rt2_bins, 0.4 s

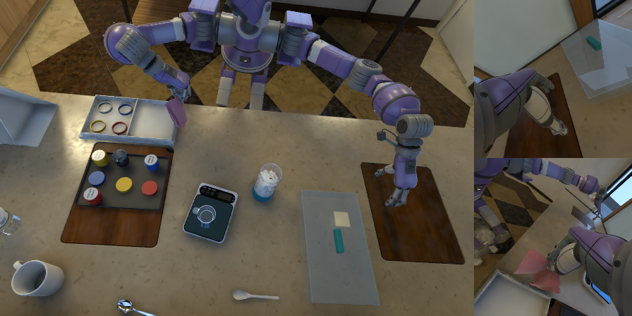R 476 -190 1015, 0 1 -100, -10 99 1, 0, tips 14 37 125, 25 48 125, 6 49 126, -10 43 55. L 662 526 950, 0 0 -100, -97 -26 0, 88, tips 15 5 124, 24 -98 126, 7 -98 125, -10 -40 66. Base. Camera 1078 26 1697, -51 1 -86, -14 99 9

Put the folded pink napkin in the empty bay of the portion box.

0 130 110 102 128 128 128 255 128 128 128 128 128 128 128 128 128 128 128 128 128 128 128 128 128 128 22 128 128 128 128 128 128 128 128 128 128 128 128 128 128 128
